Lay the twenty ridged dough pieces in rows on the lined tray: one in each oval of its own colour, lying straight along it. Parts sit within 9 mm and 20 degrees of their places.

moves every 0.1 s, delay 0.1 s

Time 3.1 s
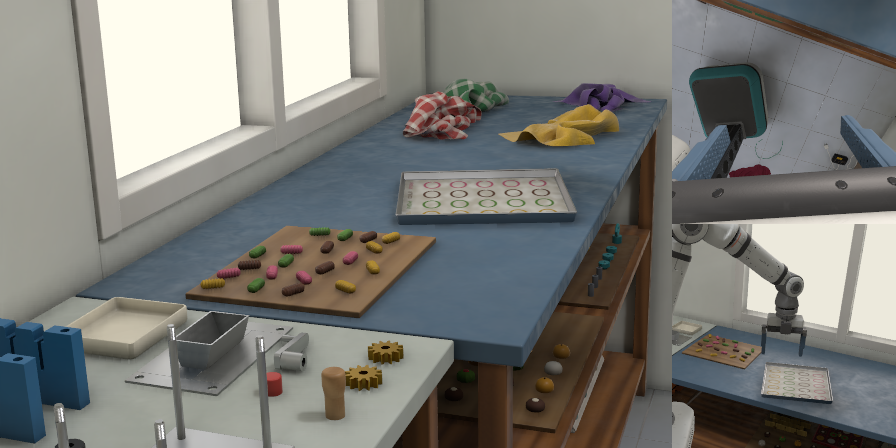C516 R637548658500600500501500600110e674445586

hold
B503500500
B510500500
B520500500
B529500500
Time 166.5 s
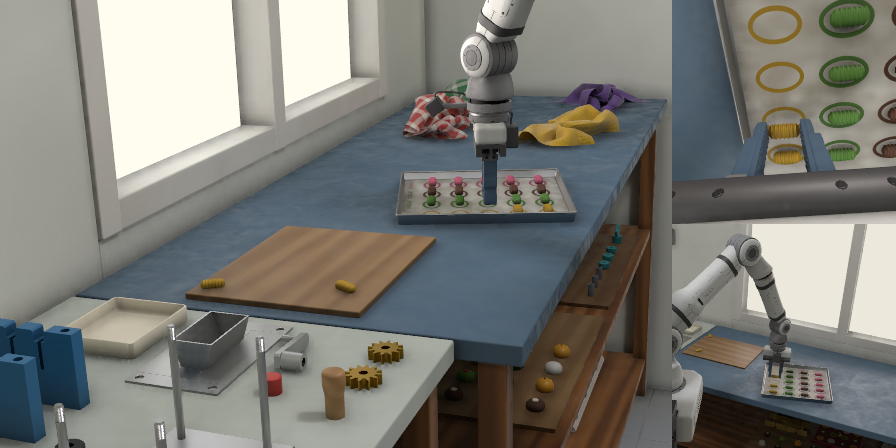C516 R557613662500600500510500599031e588477621

R500512500
R499510500
R500506499
R500503500500500500510
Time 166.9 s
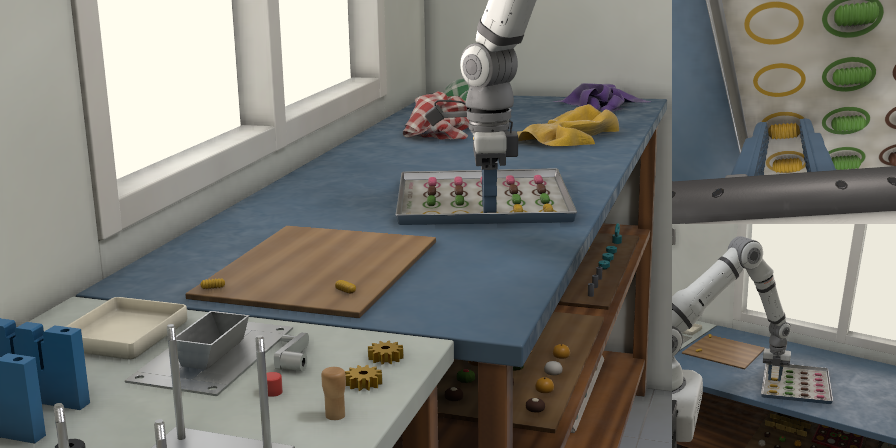C516 R557617662500600500510500599031e587480623

hold
hold
R500500500
hold
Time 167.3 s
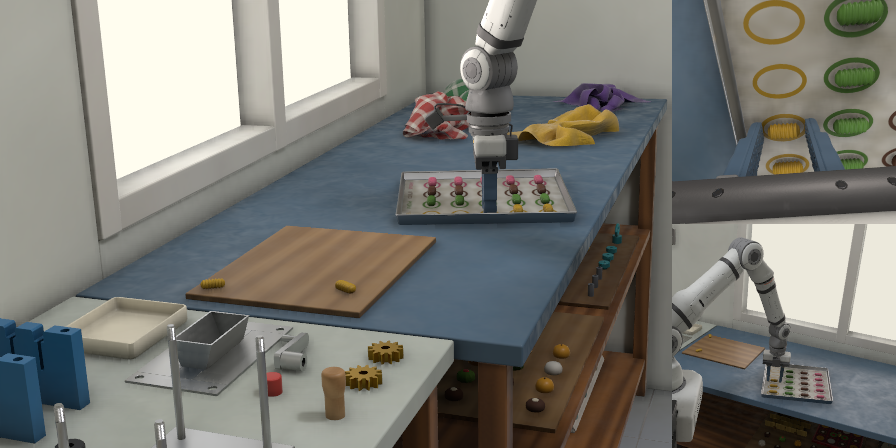C516 R557618662500600500510500599041e586480623

hold
R500488500
R499477498
R492471490500497500500
R485475479500494500500
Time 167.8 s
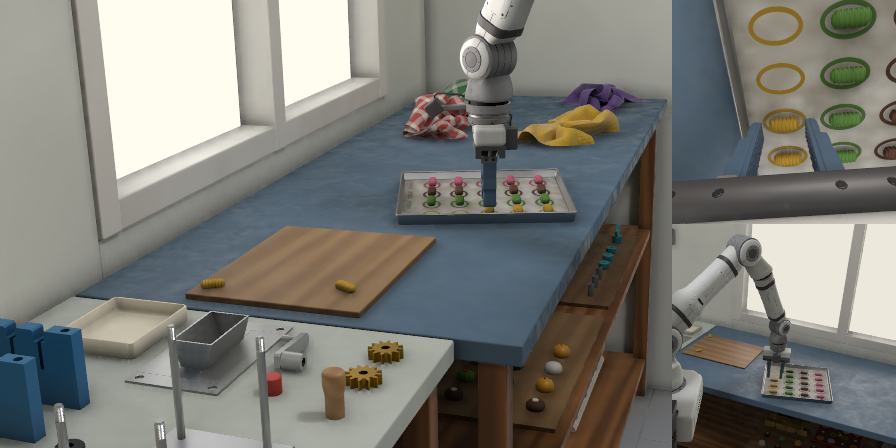C516 R556612661500600500510500600041e588477621

R475481467500491500500
R469486458500489500500
R465493453500488500500
R464497452500488500500
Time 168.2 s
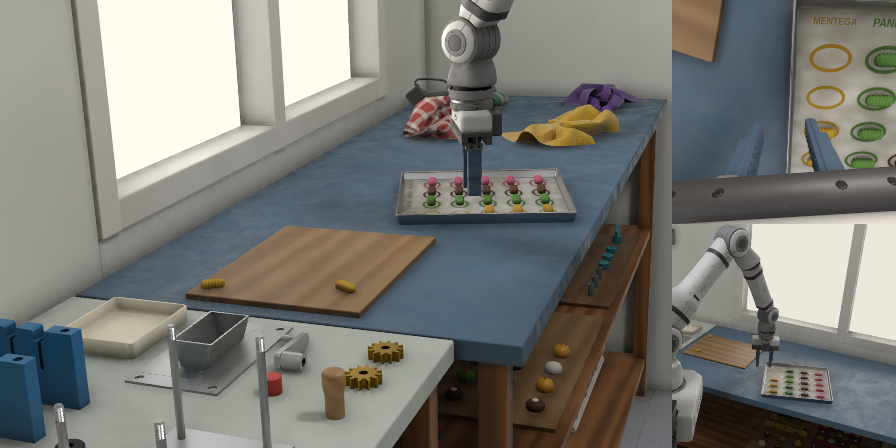C516 R548605650500600500499500600041e585471611

R465500452500488500500
R465500452499488500500
R465500453499488500500
R464500453499489500500
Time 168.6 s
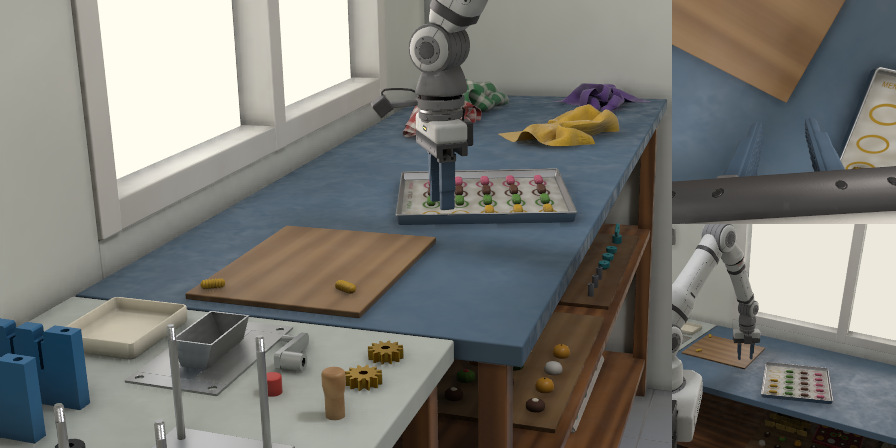C516 R534605630500600501482499598041e577470600

R465500452500489500500
R465500452500488500500
R465500453500488501500
R464500453499488501500
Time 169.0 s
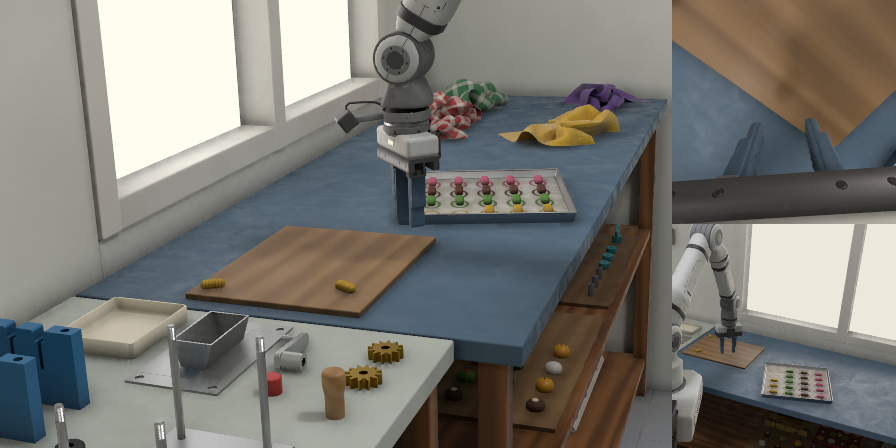C516 R519605608500600501464500593041e570471588

R465501452499489500500
R465503453500489500500
R466505455500488500500
R469507459499488500500
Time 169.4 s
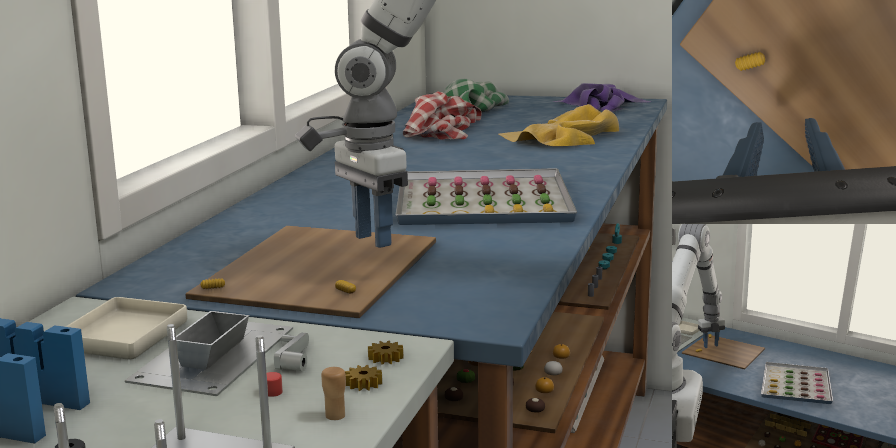C516 R505605589500600501450500587041e563474577

R477508469499490501500
R485508479500493501500
R492504490500496501500
hold
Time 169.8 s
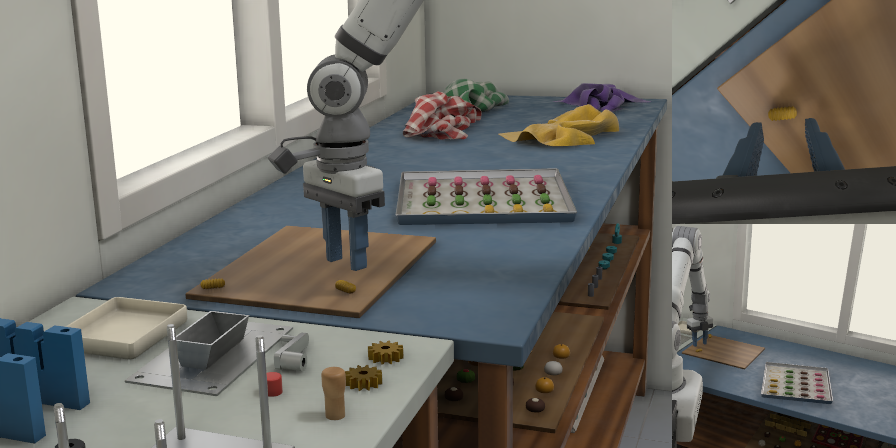C516 R497608577500600501439500579041e557479569

hold
hold
hold
R500508500500498500500
R501515500500497500500
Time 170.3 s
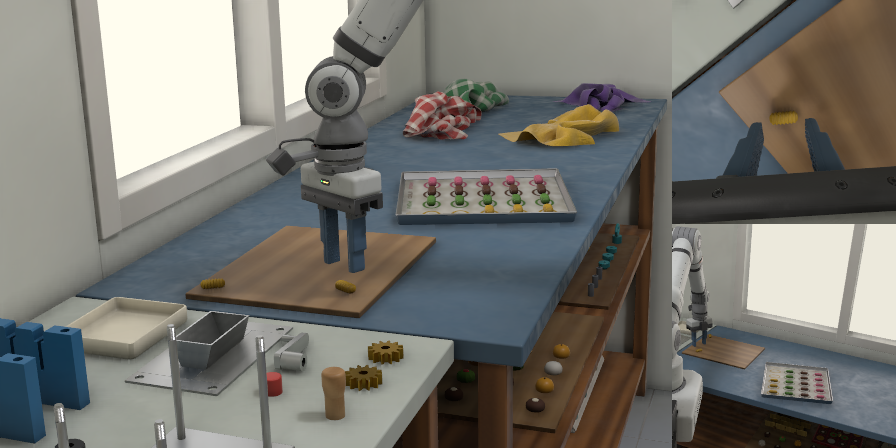C516 R497609576500600500439500579041e557480569

R501518500
R500515500
R500510500
R500507500
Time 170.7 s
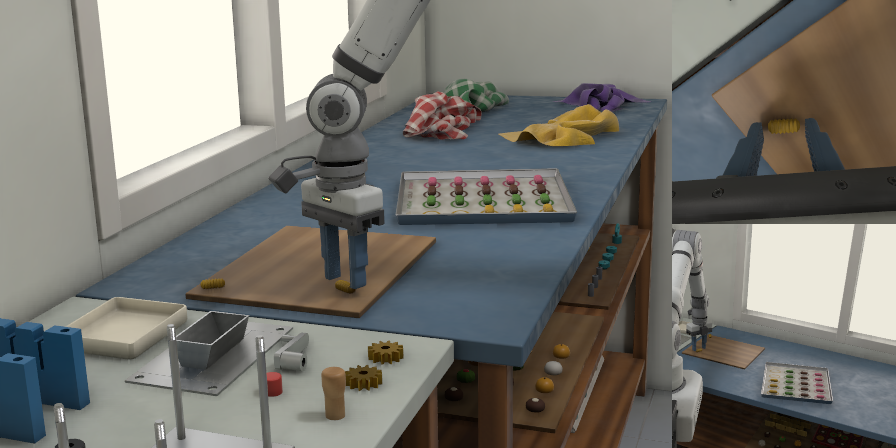C516 R497614576500600500437500577041e554483569

hold
hold
hold
R500499500500500500497
R500500500500500500496
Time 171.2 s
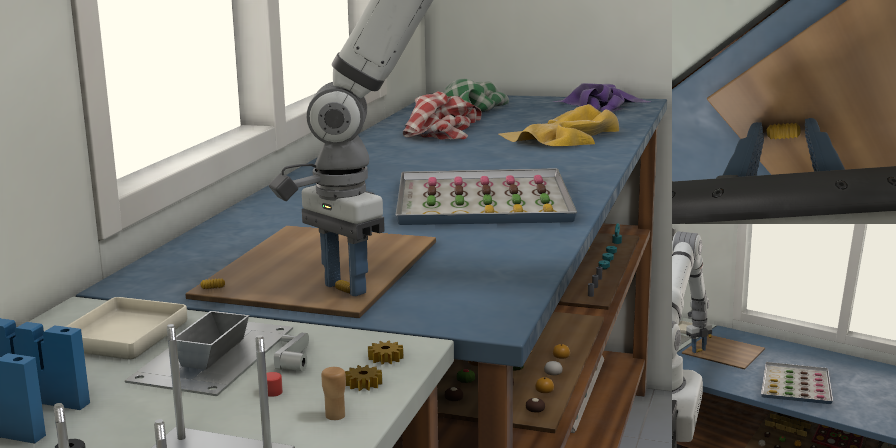C516 R497616576500600500437500578041e553485569

hold
hold
R500499500500500500497
hold
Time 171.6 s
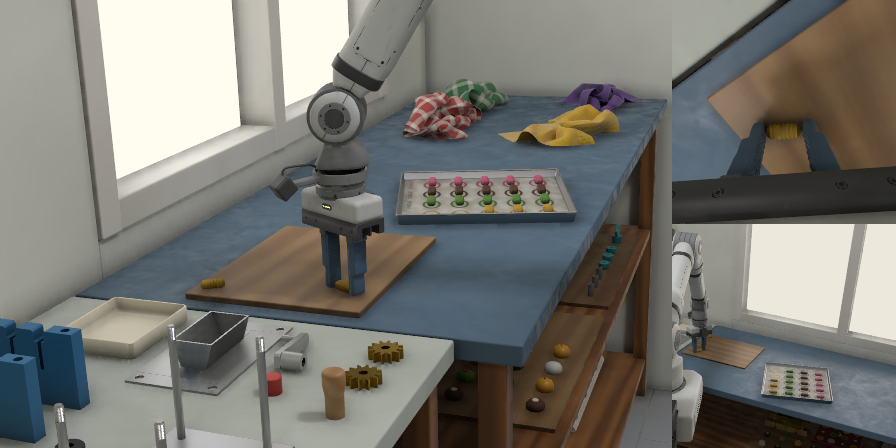C516 R497617576500600500437500577034e553485569

R500499500500500500497
R501500500
hold
hold
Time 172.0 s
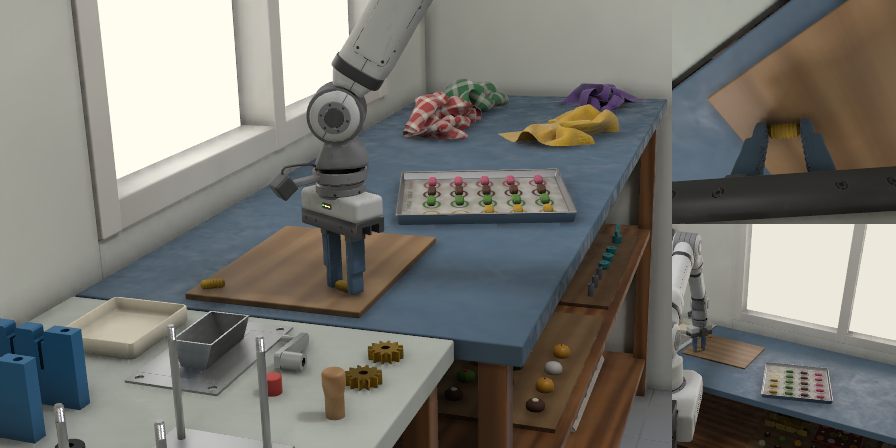C516 R497616576500600500437500577032e553485569

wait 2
R500490500
R501479502
R506474510500503500500
R513477521500507500500
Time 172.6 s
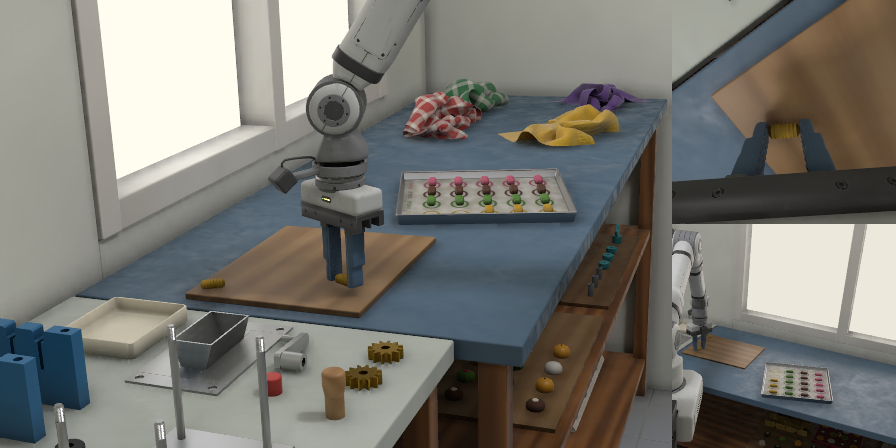C516 R497613577500600500437500577031e555482569

R520483534500510500500
R525488543500511500500
R529493548500512500500
R529497549500512499500
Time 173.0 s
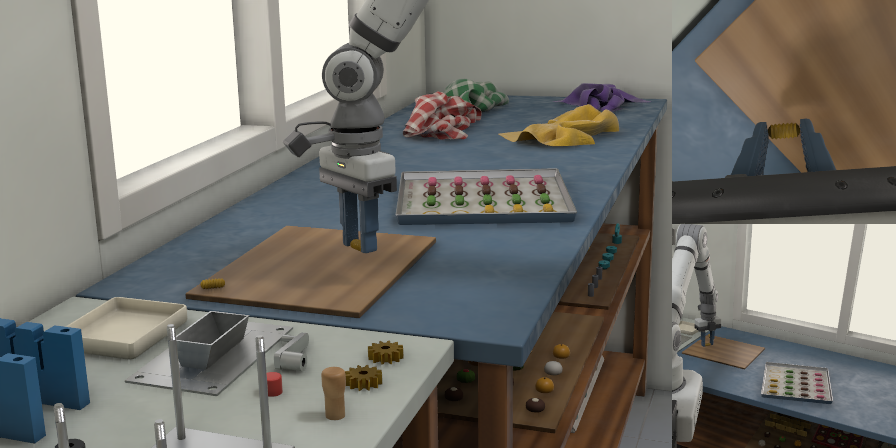C516 R502606586500600500445500583031e562475576

R529499548500512500500
R529500548500512500500
R529500548500512500500
R529499549500512499500
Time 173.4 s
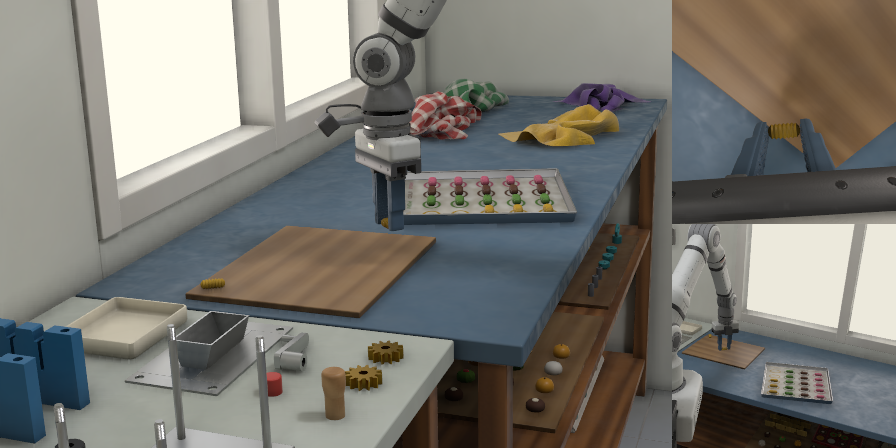C516 R515605609500600500462500592031e567473587

R529500549501512499500
R529500549501512500500
R529500548500512500500
R528500548500512500500
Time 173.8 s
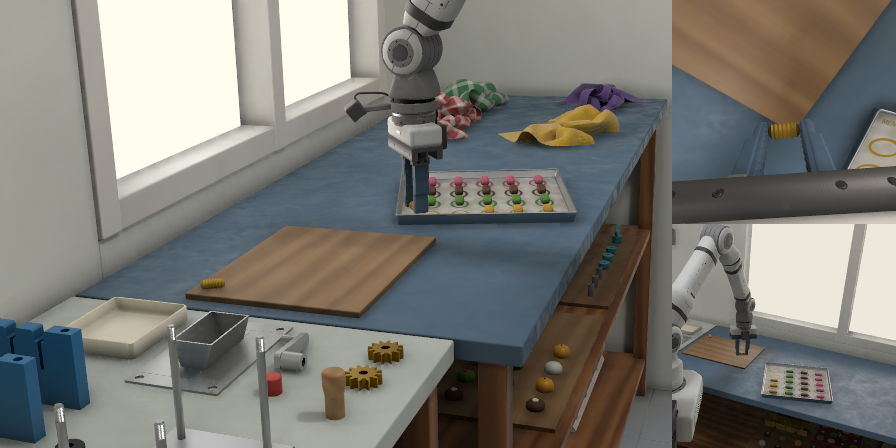C516 R524605626500600500476500597031e573472599

R529502549501512500500
R529506548501512500500
R528510545500512499500
R525514541500512499500
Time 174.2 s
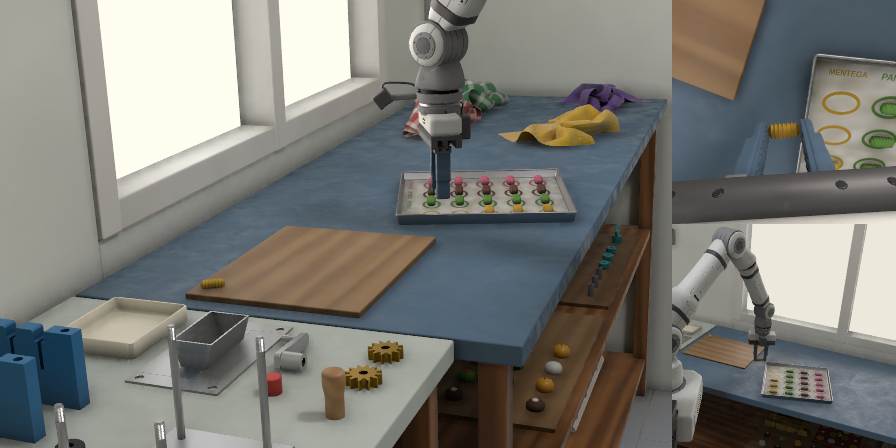C516 R537606649499600500494500600031e580474610

R519516532500510500500
R513516521501508500500
R506510511501505500500
hold
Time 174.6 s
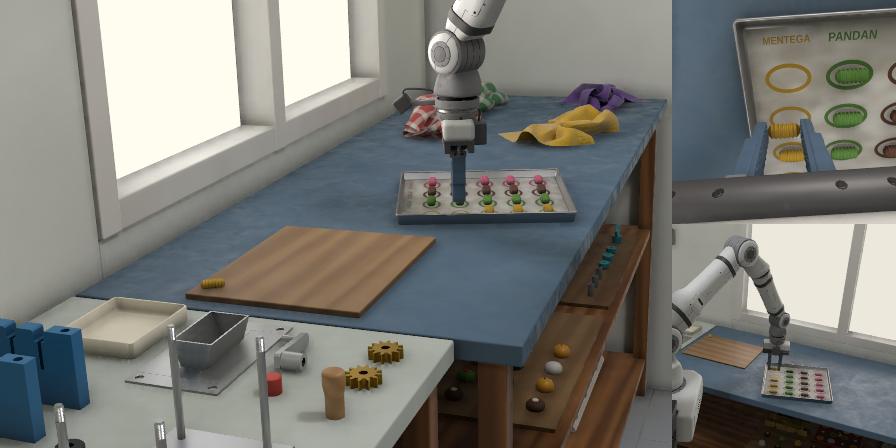C516 R545612662500600499509501600031e582480620

hold
hold
hold
R500506500
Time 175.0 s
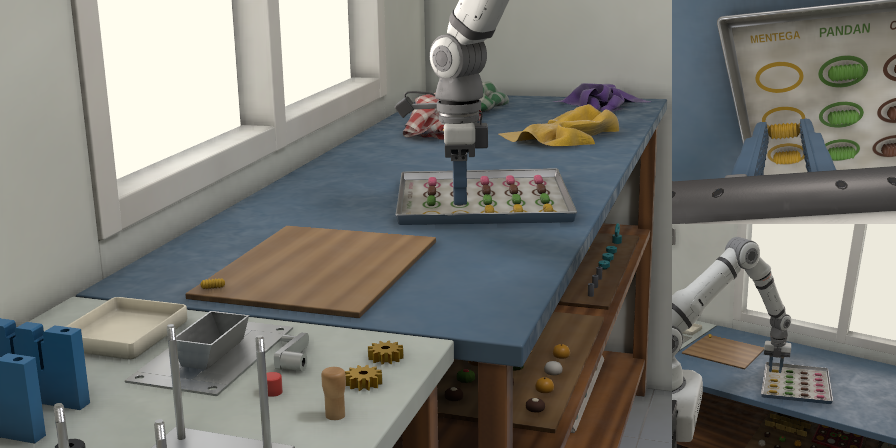C516 R545613663500600500511500599031e582481620

R500511500
R500513500
R500509500
R500505500
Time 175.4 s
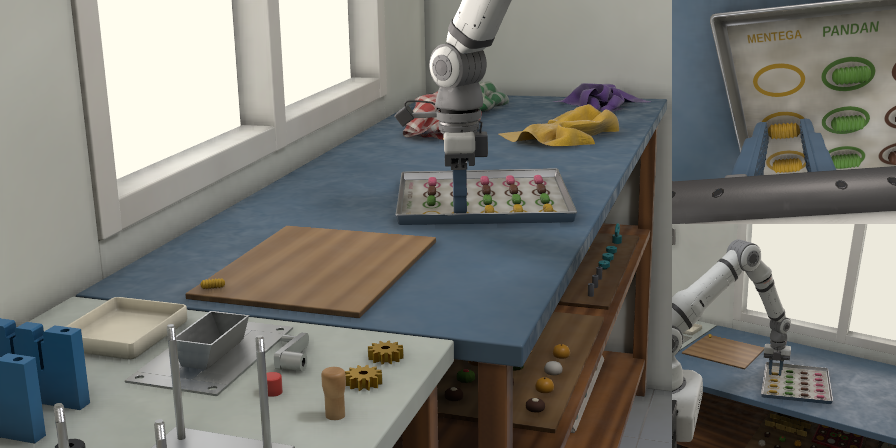C516 R545617663500600500511500599031e581483621

R500503500500500500510
hold
hold
hold
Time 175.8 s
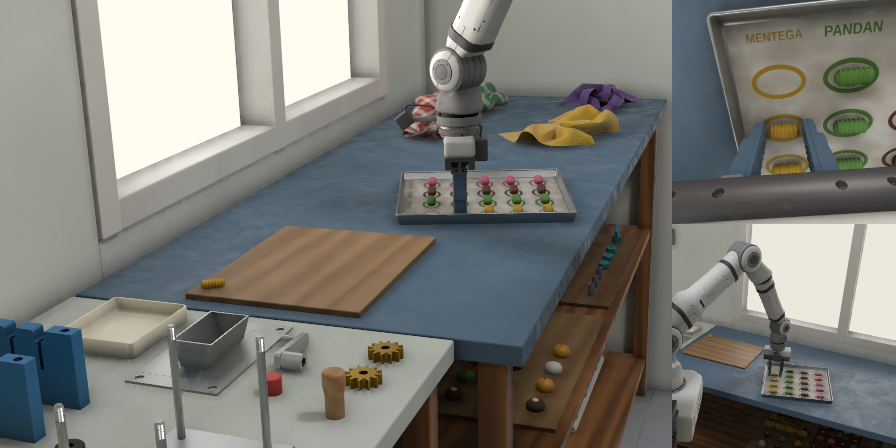C516 R545618663500600500511500599040e581484622

hold
hold
R500488500
R498476498
R491471492500504500500
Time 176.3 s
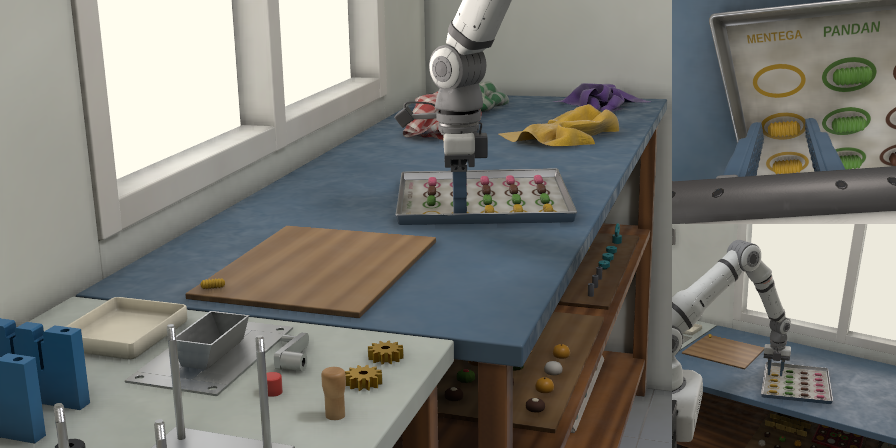C516 R545617663500600500511500599041e581483622

R481475485500509500500
R469481476500514500500
R461486470500516500500
R457492466500517500500
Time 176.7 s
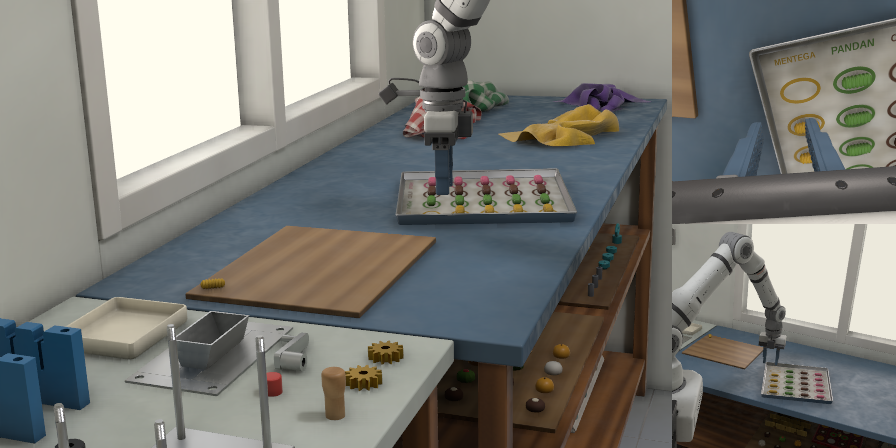C516 R536606656500600500524500597041e580477615

R456497465500517500500
R456500465499516500500
R456500465499516500500
R456500466500517500500
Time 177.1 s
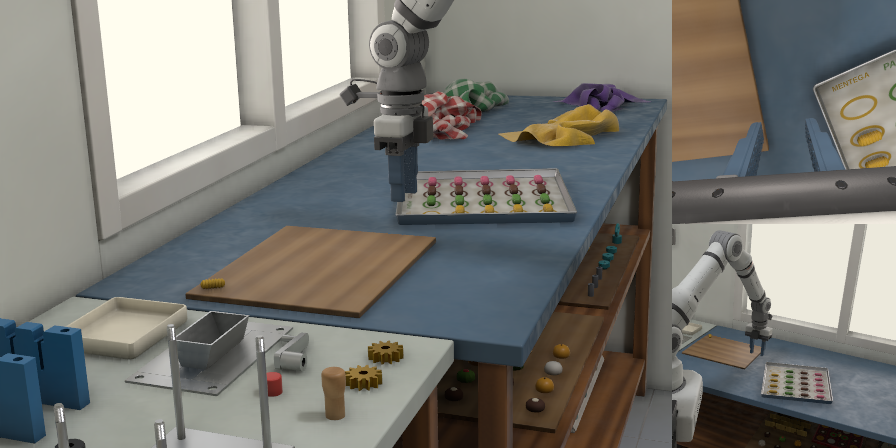C516 R519604641500600500546500589041e572478606

R456500465500517500500
R456500465500517501500
R457500465500517501500
R457500465500517500500
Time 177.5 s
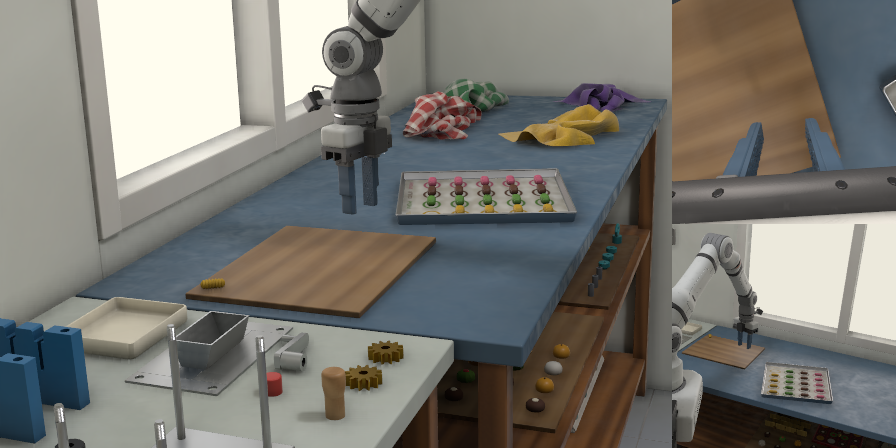C516 R504604629500600500563500577041e563482597

R456500465500516500500
R456500466500516501500
R457500466500517501500
R456500466500517501500
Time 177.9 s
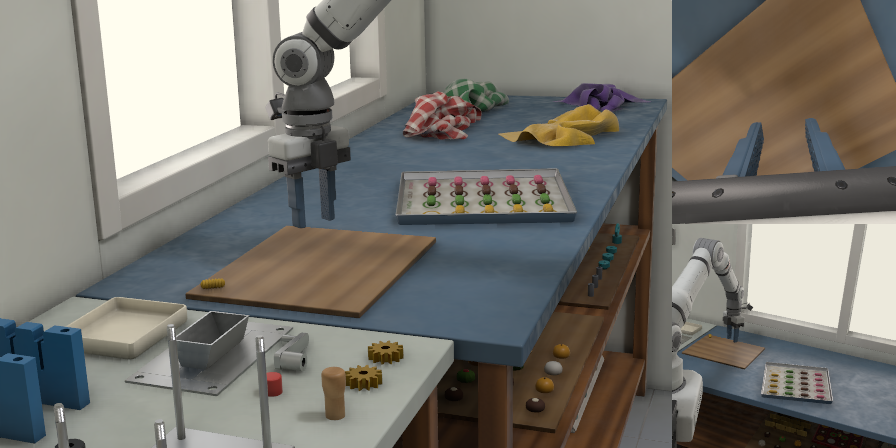C516 R484604612500600500581500558041e555489589

R456501465500517500500
R456502465499517500500
R457503465499517500500
R459505467500516501500
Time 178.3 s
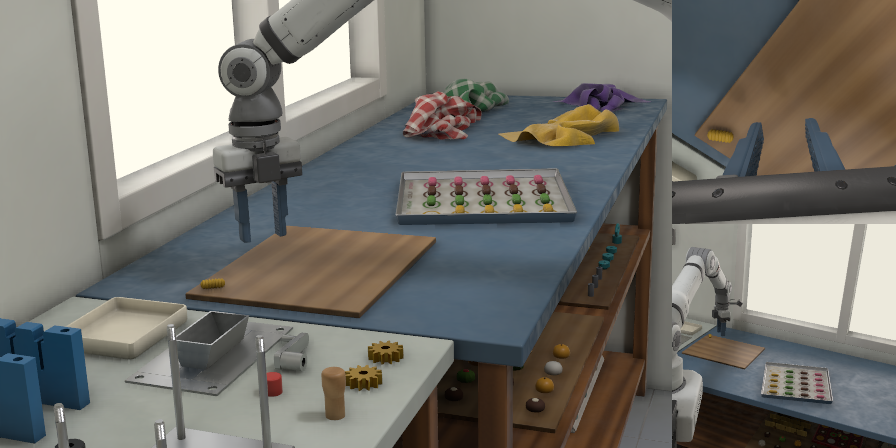C516 R469605600501600500592499540041e547499581

R463507470500516501500
R471508478500514501500
R481508485500511500500
R490505493500506500500
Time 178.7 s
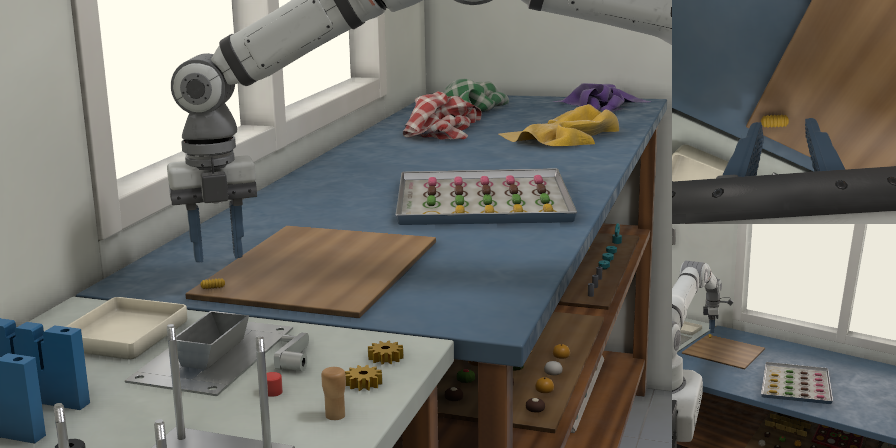C516 R454608587500600500599500517041e540514574

hold
hold
hold
hold
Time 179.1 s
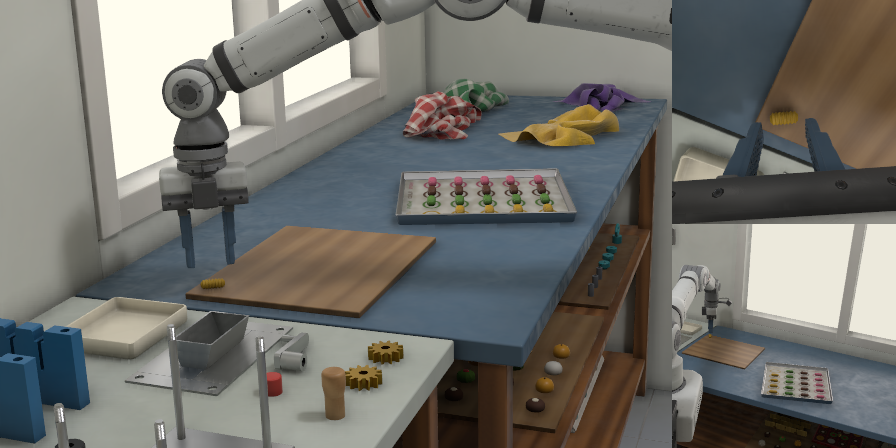C516 R452608585500600500599500514041e538519573

R500507500
R500515500
R501519500
R500515500
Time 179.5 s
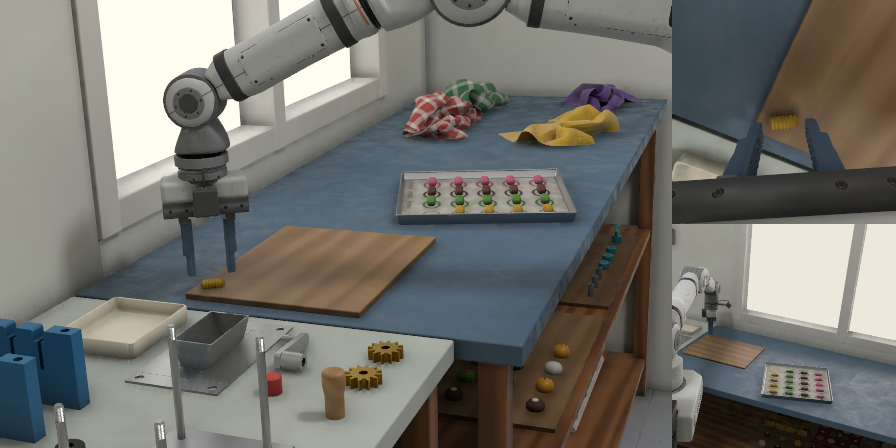C516 R452612585501600500599499514041e538520573

R501510500
R500506500
hold
hold
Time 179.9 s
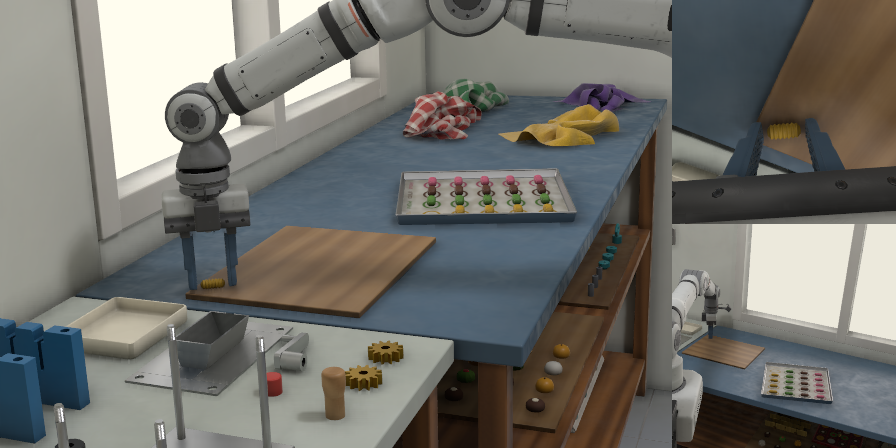C516 R452616585500600500599500514041e538523573

hold
R500500500500500500497
R500500500500500500496
hold
hold
